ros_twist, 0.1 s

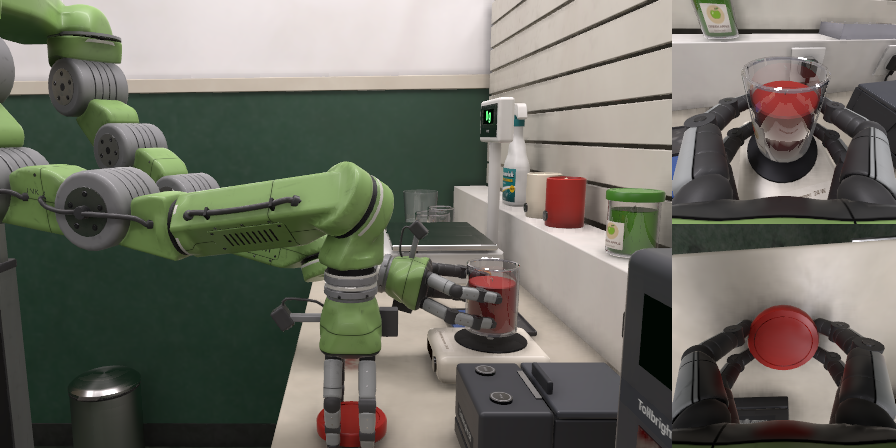R 606 -331 15, 0 0 -100, 3 100 0, 65, tips 19 -41 146, 18 40 146, -18 40 146, -18 -42 146. L 806 -150 102, 95 -23 -21, -23 -97 0, 65, tips 18 41 146, 18 -40 146, -18 -40 146, -18 41 146. Camera 606 -937 342, -3 99 -16, 100 2 -1

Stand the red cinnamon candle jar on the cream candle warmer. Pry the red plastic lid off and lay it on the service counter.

right_twist: {linear: {x: 0.000, y: 0.000, z: 0.000}, angular: {x: 0.00, y: 0.00, z: 0.00}}
right_gripper: {position: 0.049}
right_thumb: {thumb_x: 0.020, thumb_y: -0.170, thumb_z: 0.030}
right_index: {index_x: -0.010, index_y: 0.240, index_z: 0.050}
right_middle: {middle_x: -0.010, middle_y: 0.240, middle_z: 0.050}
right_ring: {ring_x: -0.010, ring_y: -0.260, ring_z: 0.050}
left_twist: {linear: {x: -0.007, y: -0.001, z: -0.038}, angular: {x: 0.00, y: 0.00, z: 0.00}}
left_gripper: {position: 0.051}
left_thumb: {thumb_x: 0.000, thumb_y: 0.000, thumb_z: 0.000}
left_index: {index_x: 0.000, index_y: 0.000, index_z: 0.000}
left_middle: {middle_x: 0.000, middle_y: 0.000, middle_z: 0.000}
left_ring: {ring_x: 0.000, ring_y: 0.000, ring_z: 0.000}
